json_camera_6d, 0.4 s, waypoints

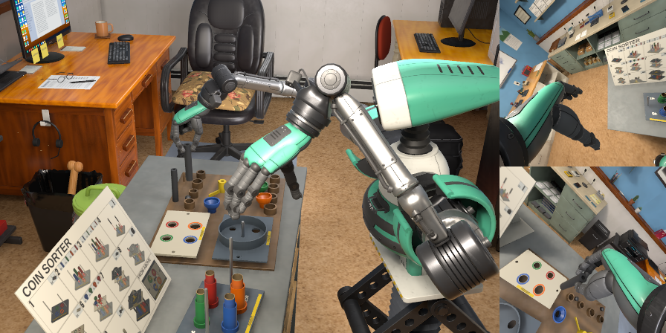R -174 -55 1691, -1 89 45, -100 -1 0, 11, tips 15 33 124, 24 60 126, 6 59 125, -10 43 56, -22 42 51. L 24 54 994, -1 89 46, 93 -16 33, 96, tips 15 12 123, 21 -106 124, 4 -106 125, -13 -107 122, -28 -104 102. Base. Camera 977, 1 -89 -45
{"right": {"position": [-0.174, -0.055, 1.691], "rotation": [-0.001, 0.450, -0.893, -1.000, -0.007, -0.002], "gripper": 0.011, "thumb": [0.015, 0.033, 0.124], "index": [0.024, 0.060, 0.126], "middle": [0.006, 0.059, 0.125], "ring": [-0.010, 0.043, 0.056], "little": [-0.022, 0.042, 0.051]}, "left": {"position": [0.024, 0.054, 0.994], "rotation": [-0.368, -0.428, 0.825, 0.930, -0.159, 0.332], "gripper": 0.096, "thumb": [0.015, 0.012, 0.123], "index": [0.021, -0.106, 0.124], "middle": [0.004, -0.106, 0.125], "ring": [-0.013, -0.107, 0.122], "little": [-0.028, -0.104, 0.102]}, "base": [0.000, 0.000, 0.000]}

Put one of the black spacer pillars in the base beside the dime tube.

{"right": {"position": [-0.149, -0.011, 1.546], "rotation": [0.043, 0.450, -0.892, -0.999, 0.014, -0.041], "gripper": 0.000, "thumb": [0.016, 0.048, 0.119], "index": [0.022, 0.051, 0.123], "middle": [0.006, 0.052, 0.122], "ring": [-0.010, 0.043, 0.056], "little": [-0.021, 0.042, 0.051]}, "left": {"position": [0.024, 0.054, 0.994], "rotation": [-0.368, -0.428, 0.825, 0.930, -0.159, 0.332], "gripper": 0.096, "thumb": [0.015, 0.012, 0.123], "index": [0.021, -0.106, 0.124], "middle": [0.004, -0.106, 0.125], "ring": [-0.013, -0.107, 0.122], "little": [-0.028, -0.104, 0.102]}, "base": [0.000, 0.000, 0.000]}
